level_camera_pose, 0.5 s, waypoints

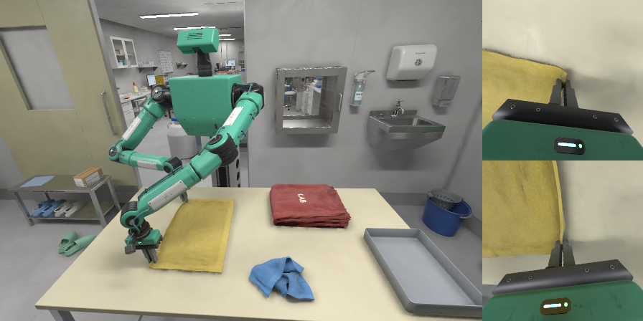R -319 664 963, 16 99 -1, -98 16 8, 4. L -353 664 588, 13 99 -1, -99 13 8, 6. Base. Camera 679, -2 42 91, 100 4 0
R420666491516599499402516508004 L412666397513599499401513508006 B500500500

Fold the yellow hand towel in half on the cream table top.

R423662490512599499401512508006 L415662396510600499401510508007
